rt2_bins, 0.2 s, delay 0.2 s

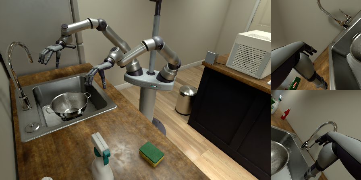R 613 -553 1073, 55 -3 -83, 83 7 55, 106, tips 16 -12 136, 28 115 137, 6 115 138, -18 116 134. L 699 -164 1046, 58 14 -80, -77 41 -49, 106, tips 17 12 135, 28 -114 137, 6 -115 138, -18 -116 134. Camera 1387 289 1547, -80 -25 -55, -32 94 5

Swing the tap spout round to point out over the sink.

0 142 107 136 137 119 110 1 128 128 128 128 128 128 128 128 128 128 128 128 136 157 139 128 126 139 0 128 128 128 128 128 128 128 128 128 128 128 128
